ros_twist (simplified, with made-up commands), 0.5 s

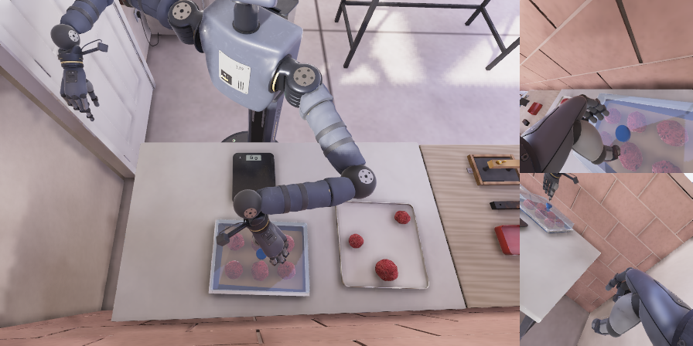R 467 -338 221, 19 17 -97, 72 64 26, 39, tips 15 10 125, 15 84 126, 6 44 74, -10 40 66, -21 39 60. L 513 397 161, 3 -2 -100, -20 -98 1, 58, tips 15 -11 125, 21 -84 125, 4 -84 125, -13 -84 121, -27 -87 109. Base. Camera 626 405 1001, -35 -18 -92, -56 83 5

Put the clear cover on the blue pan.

right_twist: {linear: {x: 0.000, y: 0.000, z: 0.000}, angular: {x: 0.00, y: 0.00, z: 0.00}}
right_gripper: {position: 0.039}
right_thumb: {thumb_x: 0.000, thumb_y: 0.000, thumb_z: 0.000}
right_index: {index_x: 0.000, index_y: 0.000, index_z: 0.000}
right_middle: {middle_x: 0.000, middle_y: 0.000, middle_z: 0.000}
right_ring: {ring_x: 0.000, ring_y: 0.000, ring_z: 0.000}
right_little: {little_x: 0.000, little_y: 0.000, little_z: 0.000}
left_twist: {linear: {x: -0.130, y: 0.058, z: 0.109}, angular: {x: 0.00, y: 0.00, z: 0.00}}
left_gripper: {position: 0.069}
left_thumb: {thumb_x: 0.000, thumb_y: 0.002, thumb_z: 0.000}
left_index: {index_x: 0.000, index_y: -0.002, index_z: 0.000}
left_middle: {middle_x: 0.000, middle_y: -0.002, middle_z: 0.000}
left_ring: {ring_x: 0.000, ring_y: -0.002, ring_z: 0.000}
left_little: {little_x: 0.000, little_y: -0.004, little_z: 0.000}
cmd_vel: {linear: {x: 0.000, y: 0.000}, angular: {z: 0.000}}
